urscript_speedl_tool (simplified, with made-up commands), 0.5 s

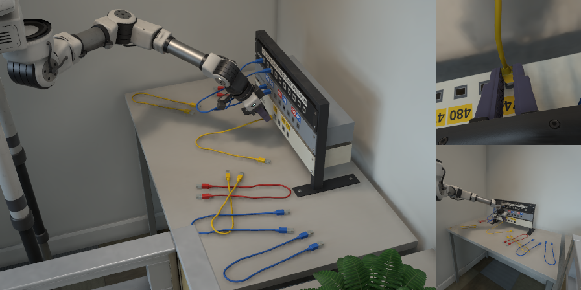R 114 1021 1577, 55 82 16, -28 0 96, 12. Base. Camera 1111, -2 58 81, 100 4 0

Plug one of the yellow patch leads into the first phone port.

speedl(in_tool([-0.018, 0.001, 0.013, 0.00, -0.03, 0.02]), a=5)
rq_move(255)
set_base([0.000, 0.000, 0.000])
